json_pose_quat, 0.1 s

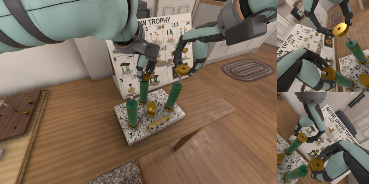R 552 -120 214, 4 0 -100, 90 44 4, 28, tips 12 14 104, 20 55 106, 5 54 106. L 574 -25 175, 1 -3 -100, -83 55 -2, 34, tips 13 -10 105, 20 -56 106, 5 -56 105. Base. Head 0 21. Camera 319 0 368, 67 0 -74, 0 -100 0
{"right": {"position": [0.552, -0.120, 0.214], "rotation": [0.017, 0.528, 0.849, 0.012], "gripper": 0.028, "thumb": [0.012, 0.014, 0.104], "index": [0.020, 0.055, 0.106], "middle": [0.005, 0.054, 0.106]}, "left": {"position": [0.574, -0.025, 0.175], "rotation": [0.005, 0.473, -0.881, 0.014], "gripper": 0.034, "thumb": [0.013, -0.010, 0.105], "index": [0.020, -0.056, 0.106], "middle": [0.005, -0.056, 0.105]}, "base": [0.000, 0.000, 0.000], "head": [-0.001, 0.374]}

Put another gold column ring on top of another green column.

{"right": {"position": [0.546, -0.119, 0.206], "rotation": [0.014, 0.527, 0.850, 0.010], "gripper": 0.014, "thumb": [0.014, 0.030, 0.102], "index": [0.018, 0.046, 0.103], "middle": [0.005, 0.047, 0.103]}, "left": {"position": [0.573, -0.013, 0.195], "rotation": [0.004, 0.473, -0.881, 0.014], "gripper": 0.043, "thumb": [0.013, -0.005, 0.105], "index": [0.020, -0.063, 0.106], "middle": [0.005, -0.063, 0.105]}}
